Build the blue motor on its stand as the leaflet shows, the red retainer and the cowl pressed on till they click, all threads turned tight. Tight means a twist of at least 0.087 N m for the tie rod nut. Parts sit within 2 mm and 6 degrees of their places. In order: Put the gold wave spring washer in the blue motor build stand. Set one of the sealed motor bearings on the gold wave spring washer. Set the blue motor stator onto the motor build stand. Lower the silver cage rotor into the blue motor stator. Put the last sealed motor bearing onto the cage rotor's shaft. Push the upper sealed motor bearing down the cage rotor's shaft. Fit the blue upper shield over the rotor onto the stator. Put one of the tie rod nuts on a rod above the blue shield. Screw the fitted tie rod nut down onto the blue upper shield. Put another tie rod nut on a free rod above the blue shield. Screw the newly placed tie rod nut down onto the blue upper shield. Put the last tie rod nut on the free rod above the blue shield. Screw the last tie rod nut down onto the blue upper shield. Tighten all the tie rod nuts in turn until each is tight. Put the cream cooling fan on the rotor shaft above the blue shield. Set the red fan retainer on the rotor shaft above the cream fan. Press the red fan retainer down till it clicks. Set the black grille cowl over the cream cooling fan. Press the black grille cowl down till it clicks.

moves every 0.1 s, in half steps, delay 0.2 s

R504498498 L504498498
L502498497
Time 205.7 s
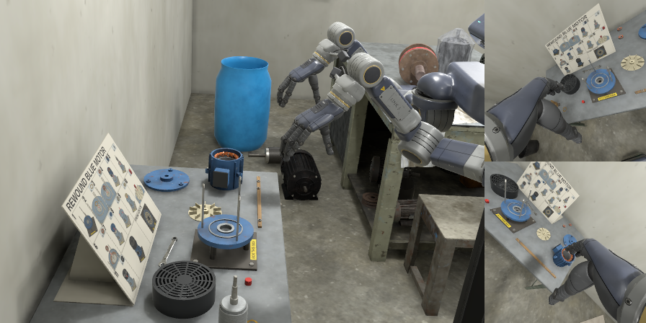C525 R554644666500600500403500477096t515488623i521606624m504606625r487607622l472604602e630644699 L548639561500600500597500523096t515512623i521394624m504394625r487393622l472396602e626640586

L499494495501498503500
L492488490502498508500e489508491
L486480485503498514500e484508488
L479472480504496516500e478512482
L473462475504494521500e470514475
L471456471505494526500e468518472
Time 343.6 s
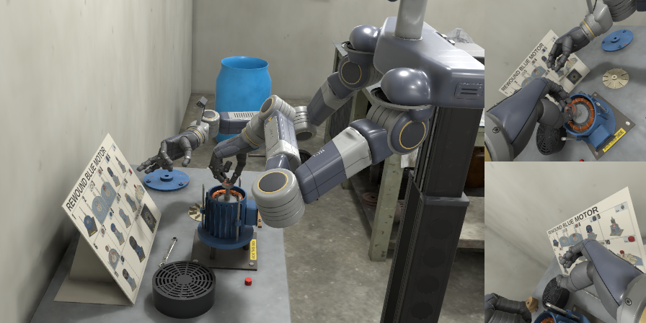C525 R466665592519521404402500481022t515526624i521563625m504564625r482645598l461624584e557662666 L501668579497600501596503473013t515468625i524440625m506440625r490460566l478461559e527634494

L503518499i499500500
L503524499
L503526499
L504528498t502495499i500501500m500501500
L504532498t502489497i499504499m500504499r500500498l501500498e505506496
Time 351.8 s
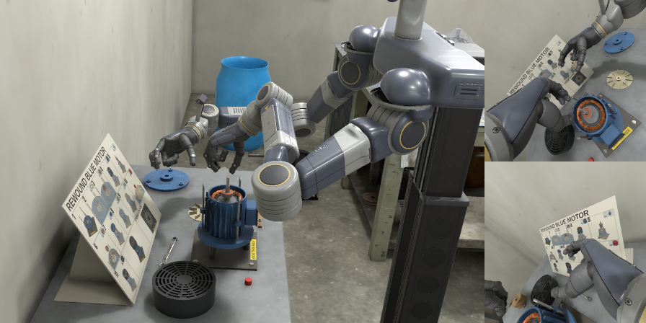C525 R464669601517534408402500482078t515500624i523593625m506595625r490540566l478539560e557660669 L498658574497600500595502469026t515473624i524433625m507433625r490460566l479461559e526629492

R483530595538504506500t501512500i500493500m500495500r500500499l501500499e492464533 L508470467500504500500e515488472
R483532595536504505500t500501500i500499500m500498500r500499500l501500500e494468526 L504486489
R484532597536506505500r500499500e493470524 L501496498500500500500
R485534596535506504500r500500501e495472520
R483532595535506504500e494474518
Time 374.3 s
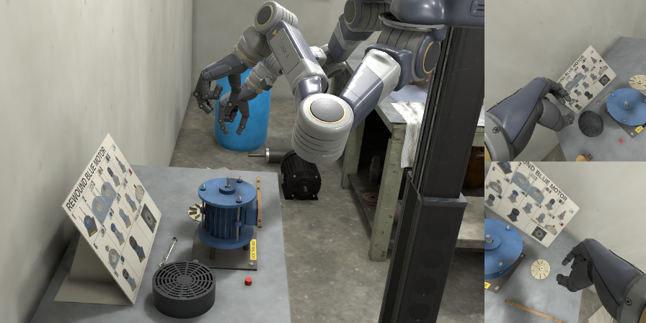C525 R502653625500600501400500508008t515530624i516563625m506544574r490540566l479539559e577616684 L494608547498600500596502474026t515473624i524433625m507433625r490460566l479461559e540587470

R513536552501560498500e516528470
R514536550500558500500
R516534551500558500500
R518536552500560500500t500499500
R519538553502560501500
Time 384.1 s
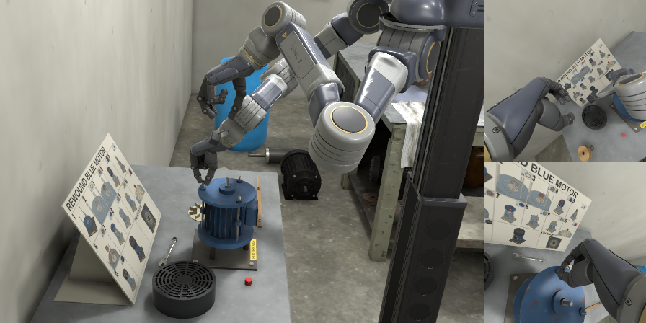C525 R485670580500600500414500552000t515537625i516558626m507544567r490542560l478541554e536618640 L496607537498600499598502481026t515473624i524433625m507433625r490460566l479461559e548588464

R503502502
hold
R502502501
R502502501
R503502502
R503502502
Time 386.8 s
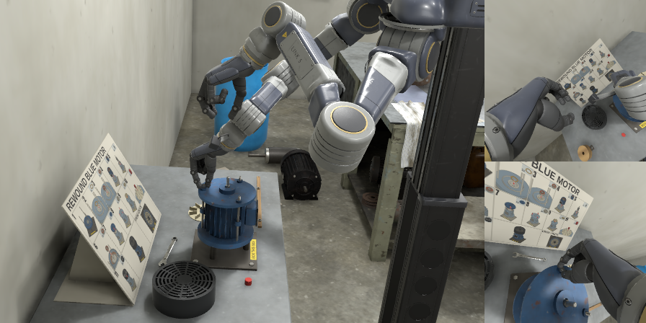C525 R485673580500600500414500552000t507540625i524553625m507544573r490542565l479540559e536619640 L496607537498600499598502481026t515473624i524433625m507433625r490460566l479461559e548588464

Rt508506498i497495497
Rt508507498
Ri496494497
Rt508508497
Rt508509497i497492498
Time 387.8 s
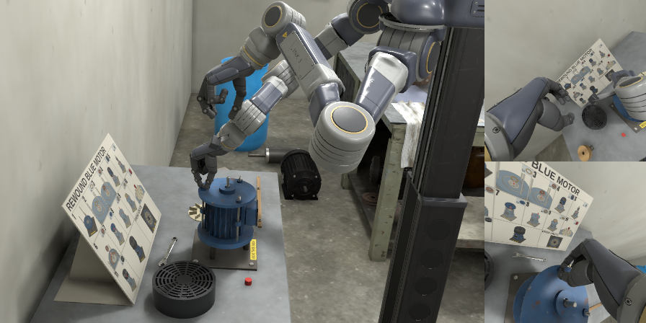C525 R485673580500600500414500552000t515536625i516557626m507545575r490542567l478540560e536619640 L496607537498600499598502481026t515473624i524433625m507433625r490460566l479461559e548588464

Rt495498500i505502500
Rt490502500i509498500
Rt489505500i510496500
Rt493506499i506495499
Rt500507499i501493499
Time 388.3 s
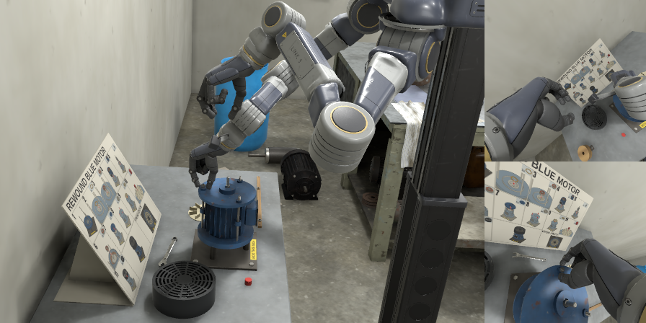C525 R485673580500600500414500552005t509533625i522560626m507545575r490542567l478540560e536619640 L496607537498600499598502481026t515473624i524433625m507433625r490460566l479461559e548588464

Rt506509499i496491498
Rt508510499i495490498
Rt508506500i496494499
Rt508505499
Ri497495497
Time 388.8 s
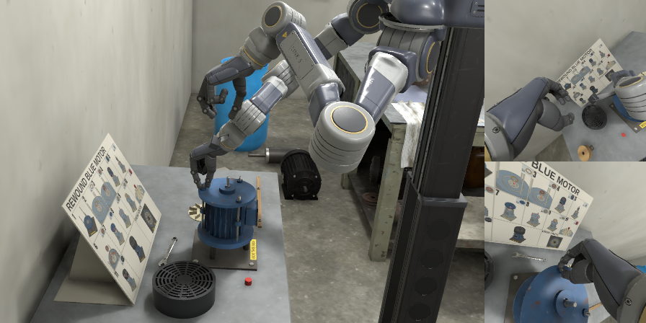C525 R485673580500600500414500552000t507540625i523553626m507545575r490542567l478540560e536619640 L496607537498600499598502481026t515473624i524433625m507433625r490460566l479461559e548588464

Rt508506498
Rt508507497i497494496
Rt508508497
Rt508509497i497493497
hold
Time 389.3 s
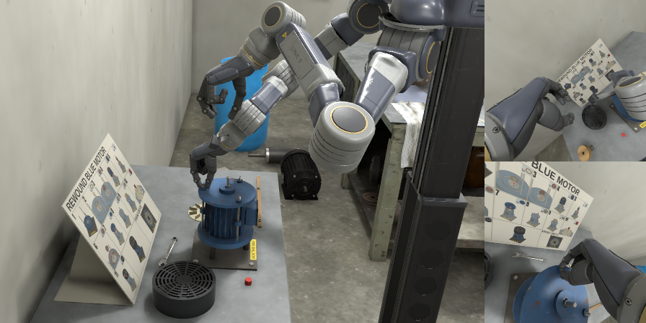C525 R485673580500600500414500552000t510537625i520555625m507545575r490542567l478540560e536619640 L496607537498600499598502481026t515473624i524433625m507433625r490460566l479461559e548588465

hold
Rt502499500i499502501
Rt501496500i499505501
Rt501495499i499505500
Rt498497500i503504500
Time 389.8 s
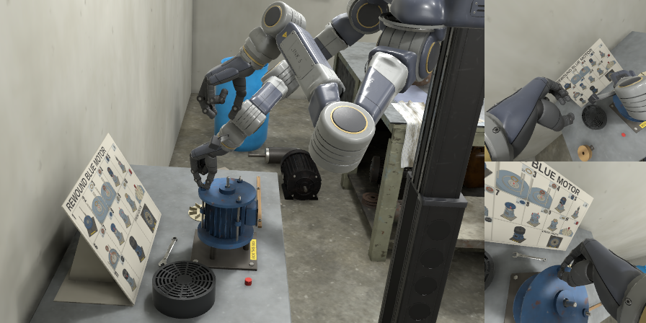C525 R485673580500600500414500552001t515535625i516558626m507545575r490542567l478540560e537619640 L496607537498600499598502481026t515473624i524433625m507433625r490460566l479461559e548588464

Rt492500500i507500500
Rt489504500i510497500
Rt490506500i509495500
Rt497507499i504494499
Rt504509499i498491498
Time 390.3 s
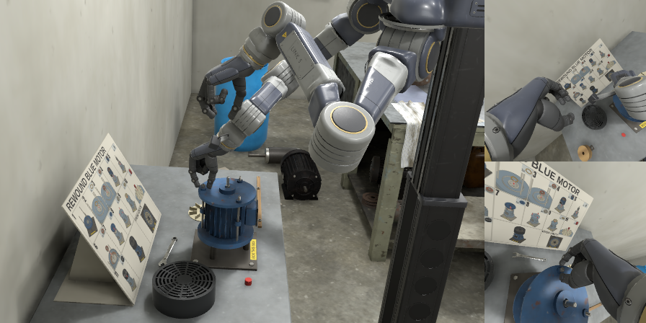C525 R485673580500600500414500552003t507534625i524560626m507545575r490542567l478540560e536619640 L496607537498600499598502481026t515473624i524433625m507433625r490460566l479461559e548588464

Rt508510498i495489497
Rt509506499i496493498
R502500501i497495499
Rt508505499i497495498
Rt508506499i497495498
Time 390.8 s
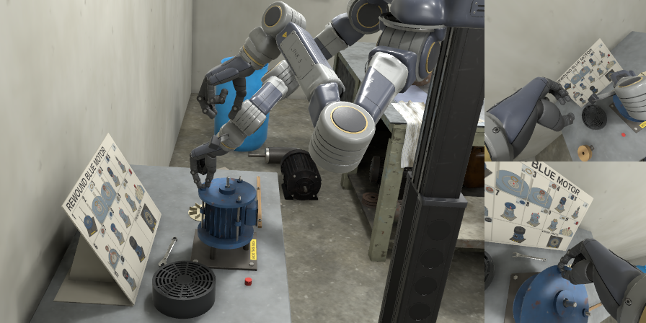C525 R485673580500600500414500552000t508540624i523553625m507545575r490542567l478540560e536619640 L496607537498600499598502481026t515473624i524433625m507433625r490460566l479461559e548588464

Rt508507498i497494497
Rt509508497i497494497
Ri497493497
hold
Rt507510497
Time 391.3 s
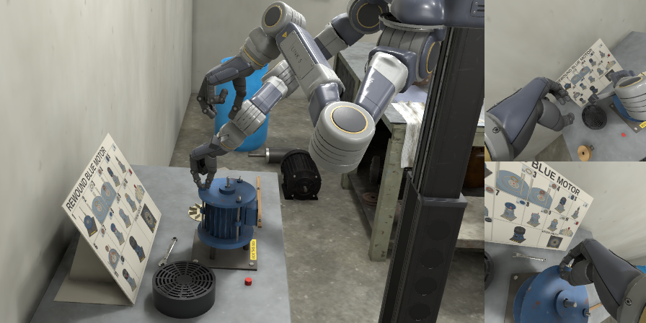C525 R485673580500600500414500552000t510538625i520555626m507545575r490542567l478540560e536619640 L496607537498600499598502481026t515473624i524433625m507433625r490460566l479461559e548588465

Rt504500500i499502500
Rt503497500i499504500
Rt502495500i498506500
Rt499497500i501504500
Rt494499500i505502500
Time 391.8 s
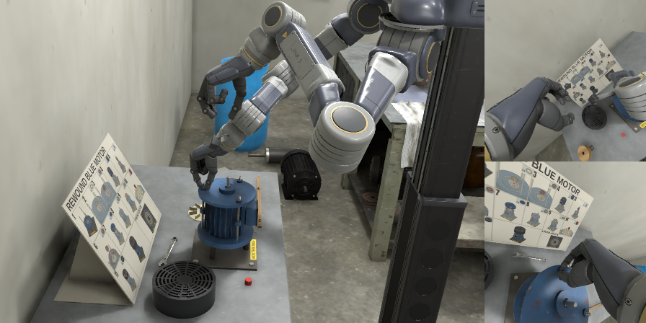C525 R485673580500600500414500552002t516534625i516559626m507545575r490542567l478540560e536619640 L496607537498600499598502481026t515473624i524433625m507433625r490460566l479461559e548588464

Rt489503500i509498500
Rt489505500i510495500
Rt494506500i506494500
Rt501508499i500492499
Rt507510499i495490498
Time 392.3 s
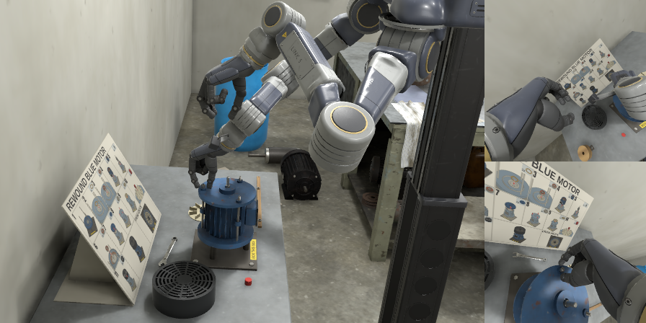C525 R485673580500600500414500552003t506534625i524560626m507545575r490542567l478540560e537619639 L496607537498600499598502481026t515473624i524433625m507433625r490460566l479461559e548588464

Rt509510498i495490497
Rt509505499i497495498
hold
Ri497495498
Rt508507498
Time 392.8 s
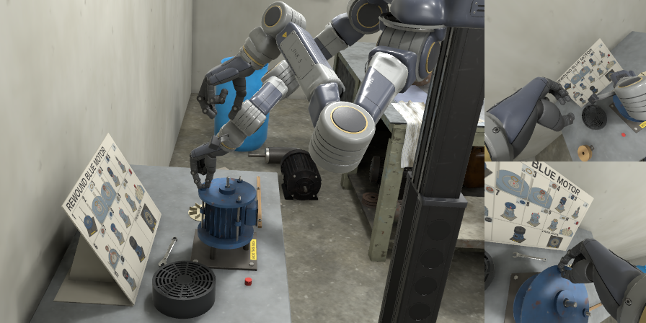C525 R485673580500600500414500552000t508540625i523553625m507545575r490542567l478540560e537619640 L496607537498600499598502481026t515473624i524433625m507433625r490460566l479461559e548588464

Rt508507497i496494497
Rt509508497
Ri497493497
hold
Rt506511497
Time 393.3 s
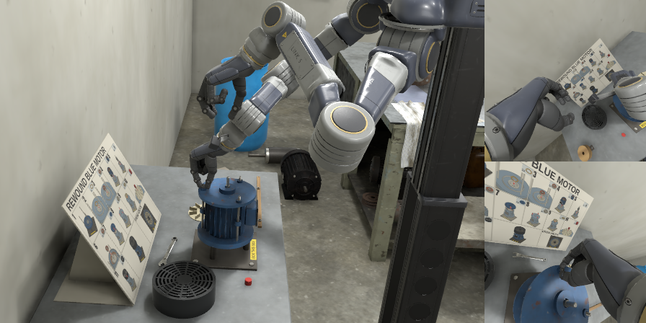C525 R485673580500600500414500552000t511537625i519556625m507545575r490542567l478540560e537619640 L496607537498600499598502481026t515473624i524433625m507433625r490460566l479461559e548588464

Rt502498499i499503500
Rt501496499i499506500
Rt500496500i500505500
Rt496497500i504503500
Rt491501500i508499500
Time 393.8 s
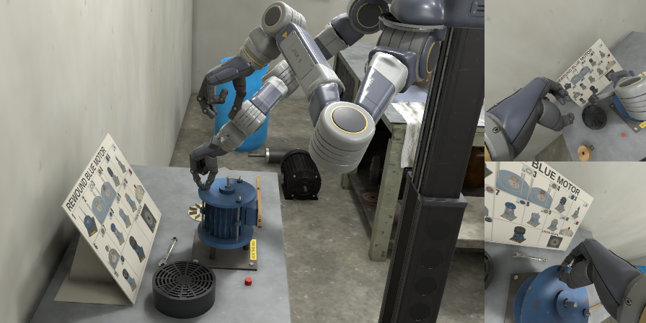C525 R485673580500600500414500552002t516534624i516559625m507545575r490542567l478540560e537619640 L496607537498600499598502481026t515473624i524433625m507433625r490460566l479461559e548588464

Rt489504500i510496500
Rt492506500i508495500
Rt498507500i502493500
Rt505509499i497491498
Rt508510498i495489497
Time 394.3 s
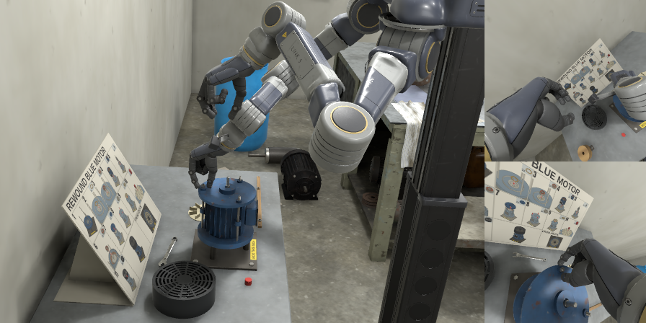C525 R485673580500600500414500552000t505536625i527557626m507545575r490542567l478540560e536619639 L496607537498600499598502481026t515473624i524433625m507433625r490460566l479461559e548588464

Rt509506499i496494498
hold
Rt508505499i497495498
Rt508506498
Rt509507498i497494497
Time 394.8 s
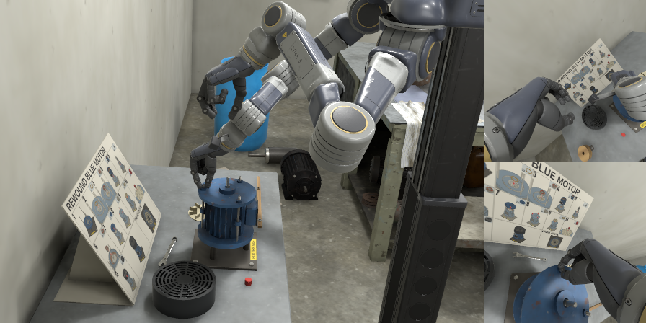C525 R485673580500600500414500552000t508539625i523553626m507545575r490542567l478540560e537619640 L496607537498600499598502481026t515473624i524433625m507433625r490460566l479461559e548588464

Ri497494497
Rt509509497i497493497
hold
Ri499492497
Rt503499500i498502500
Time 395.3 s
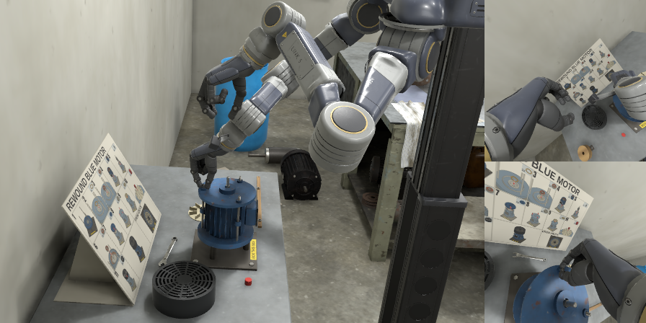C525 R485673580500600500414500552000t513536625i518556626m507545575r490542567l478540560e537619640 L496607537498600499598502481026t515473624i524433625m507433625r490460566l479461559e548588464

Rt502496500i498505500
Rt501496500i499506500
Rt498497500i502504500
Rt493500500i507501500
Rt489503500i510497500
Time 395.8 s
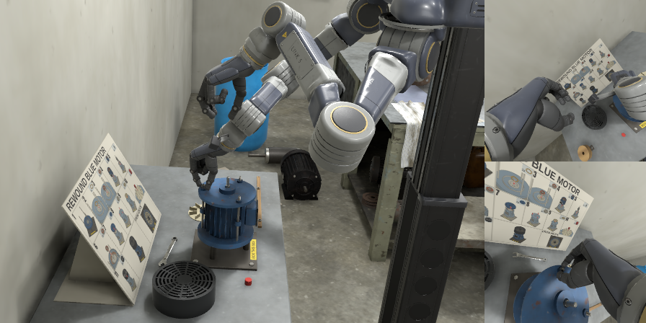C525 R485673580500600500414500552005t516533625i515561626m507545575r490542567l478540560e537619640 L496607537498600499598502481026t515473624i524433625m507433625r490460566l479461559e548588464

Rt489505500i509495500
Rt495507500i504494500
Rt503509499i499492499
Rt508511498i495490497
Rt510507499
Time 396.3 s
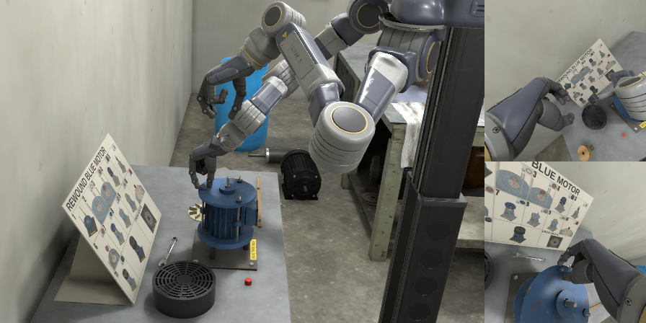C525 R485673580500600500414500552000t504537625i526557626m507545575r490542567l478540560e537619640 L496607537498600499598502481026t515473624i524433625m507433625r490460566l479461559e548588464

Ri497495498
Rt508505499
Rt508506498i497495498
Rt508507498
Rt509507497i497494497
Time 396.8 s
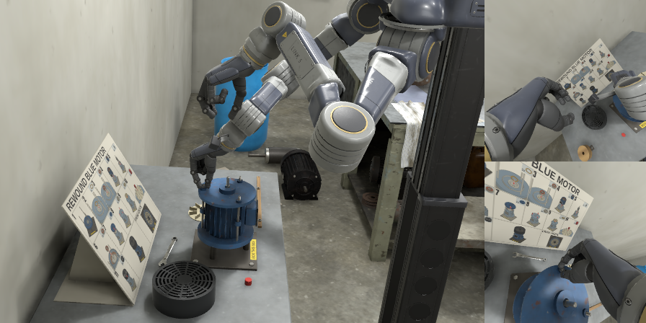C525 R485673580500600500414500552000t508539625i523554625m507545575r490542567l478540560e537619640 L496607537498600499598502481026t515473624i524433625m507433625r490460566l479461559e548588464

Ri497493497
Rt508509497
Rt507510497
Rt504500500i498502501
Rt503498500i498504501
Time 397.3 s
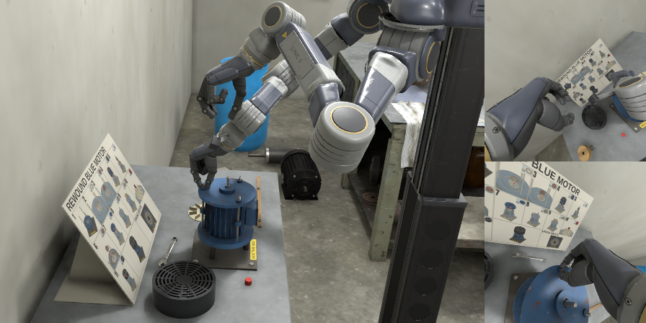C525 R485673580500600500414500552000t513536625i517556625m507545575r490542567l478540560e537619640 L496607537498600499598502481026t515473624i524433625m507433625r490460566l479461559e548588464

Rt502496499i498506500
Rt500496499i500504499
Rt495498500i505502500
Rt490501500i509499500
Rt489505500i510496500
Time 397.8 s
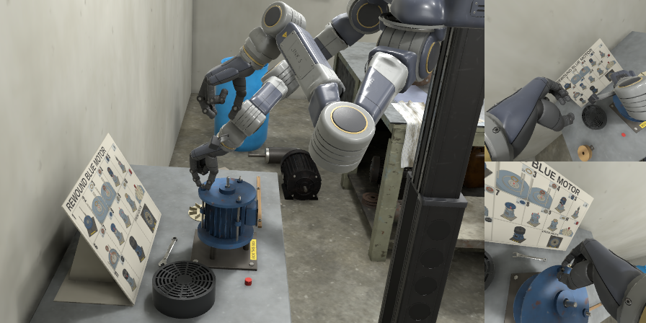C525 R485673580500600500414500552005t516533624i515561626m507545575r490542567l478540560e536619639 L496607537498600499598502481026t515473624i524433625m507433625r490460566l479461559e548588464

Rt493507500i507494500
Rt500508500i501493499
Rt506510499i496490498
Rt509510498i495490497
Rt509505499i497494498
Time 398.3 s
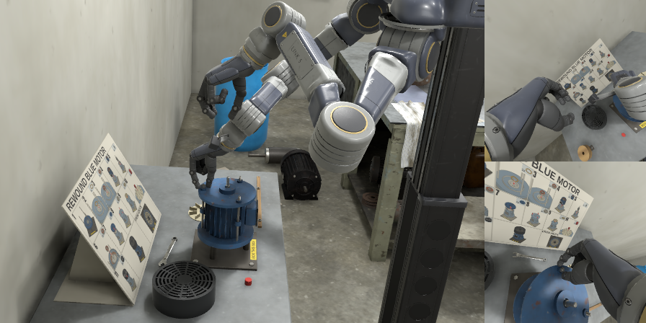C525 R485673580500600500414500552000t505538625i527556626m507545575r490542567l478540560e536619640 L496607537498600499598502481026t515473624i524433625m507433625r490460566l479461559e548588464

Ri497495498
Rt508505499
Rt508506498i497495497
Rt508508497i497494497
Rt509508497i497493497
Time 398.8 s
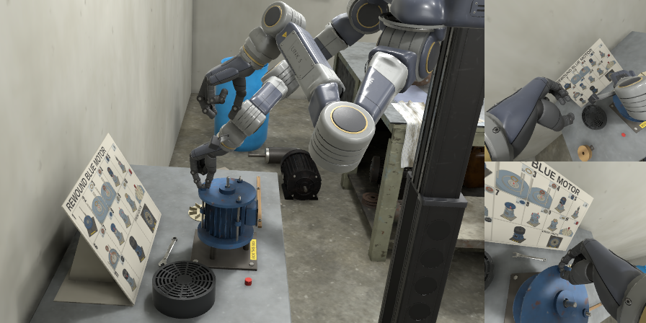C525 R485673580500600500414500552000t509538625i522554626m507545575r490542567l478540560e537619640 L496607537498600499598502481026t515473624i524433625m507433625r490460566l479461559e548588465

Rt508509497i497493497
Rt508510497
hold
Rt502499500i499502501
Rt501496500i499505501
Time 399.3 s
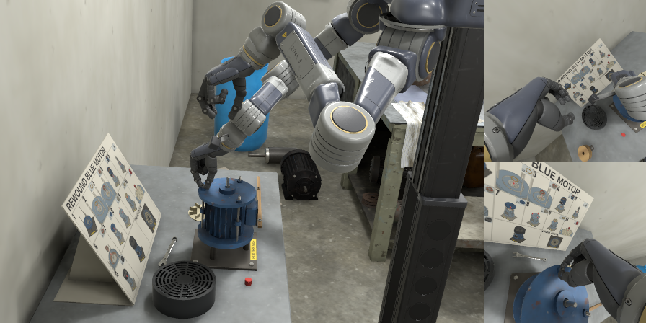C525 R485673580500600500414500552000t515536625i516556625m507545575r490542567l478540560e537619640 L496607537498600499598502481026t515473624i524433625m507433625r490460566l479461559e548588464

Rt500495499i499505500
Rt497497500i503504500
Rt492500500i507500500
R503500502t489504500i510497500
Rt491506500i509495500
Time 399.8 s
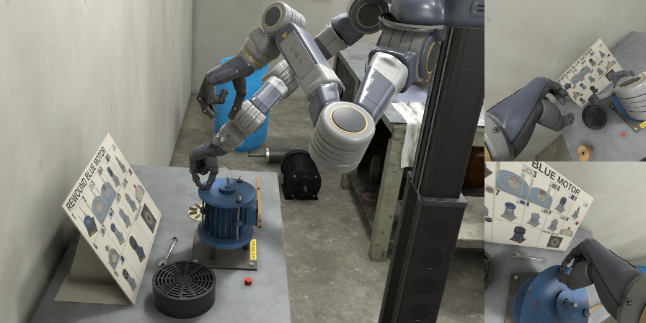C525 R485673580500600500414500552007t514532625i517562626m507545575r490542567l478540560e536619639 L496607537498600499598502481026t515473624i524433625m507433625r490460566l479461559e548588464

Rt497507500i504494499
Rt504509499i498491498
Rt508510498i495489497
Rt509506499i496493498
Ri497495499
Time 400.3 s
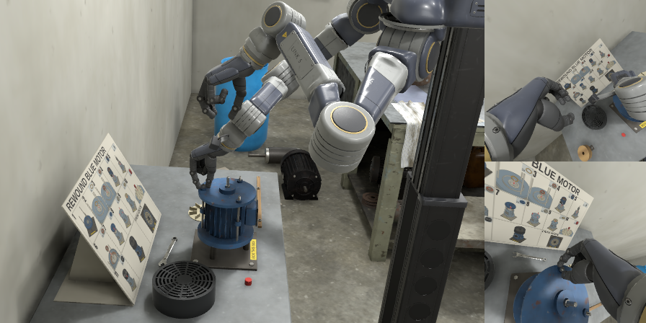C525 R485673580500600500414500552000t507540625i525553625m507545575r490542567l478540560e537619640 L496607537498600499598502481026t515473624i524433625m507433625r490460566l479461559e548588464

Rt508505499i497495498
Ri497495498
Rt508507498i496494497
Rt509507497
Rt509508497i497493497
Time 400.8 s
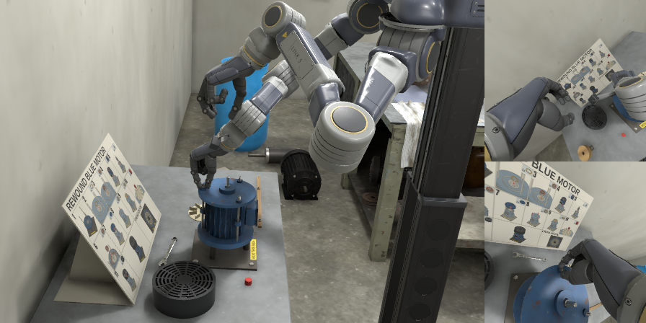C525 R485673580500600500414500552000t509539625i522554626m507545575r490542567l478540560e537619640 L496607537498600499598502481026t515473624i524433625m507433625r490460566l479461559e548588464

hold
Ri499492497
Rt502500500i498501500
Rt502497500i499504500
Rt501495500i499506500
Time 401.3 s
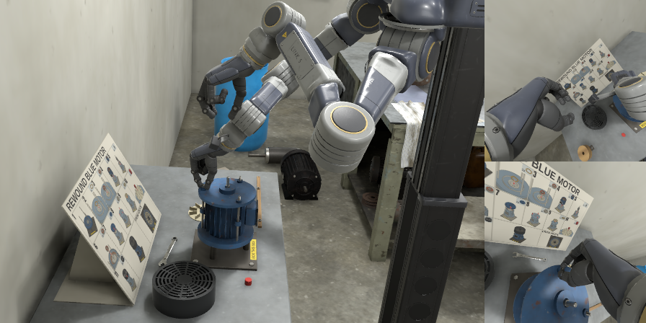C525 R485673580500600500414500552000t515536625i516556626m507545575r490542567l478540560e537619640 L496607537498600499598502481026t515473624i524433625m507433625r490460566l479461559e548588464

Rt499496500i501504500
Rt494499500i506502500
Rt490503500i510498500
Rt489506500i510495500
Rt494506500i505494500
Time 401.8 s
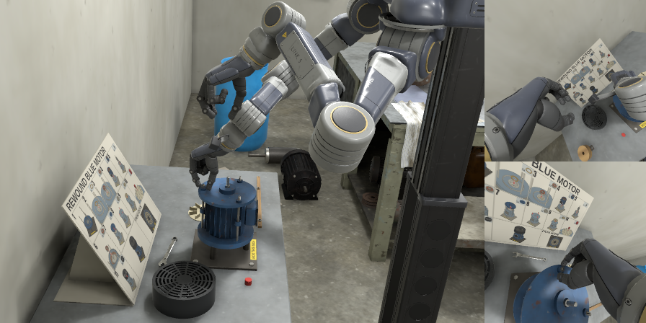C525 R485673580500600500414500552006t513532625i519562626m507545575r490542567l478540560e537619640 L496607537498600499598502481026t515473624i524433625m507433625r490460566l479461559e548588464

Rt501508499i499492499
Rt507510498i495490497
Rt508510498i495490497
Rt508505499i497494498
hold
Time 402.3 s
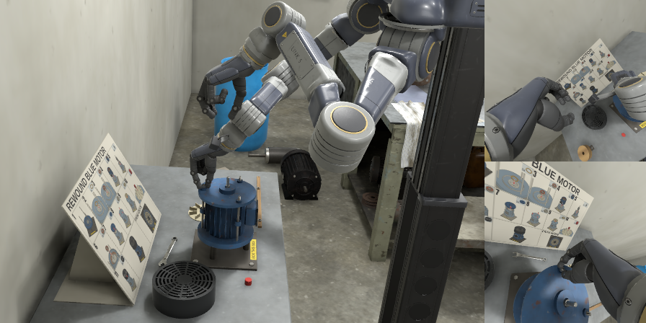C525 R485673580500600500414500552000t507541625i524553625m507545575r490542567l478540560e537619640 L496607537498600499598502481026t515473624i524433625m507433625r490460566l479461559e548588464

Rt509505499i498495498
Rt509506498i497494497
hold
Rt508508497i496493497
Rt508509497
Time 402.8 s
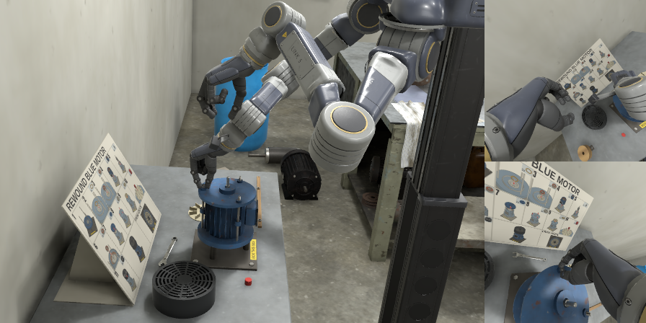C525 R485673580500600500414500552000t510538625i521555626m507545575r490542567l478540560e537619640 L496607537498600499598502481026t515473624i524433625m507433625r490460566l479461559e548588464

hold
Rt507510497
Rt503498500i499503500
Rt502495500i499506500
Rt500495500
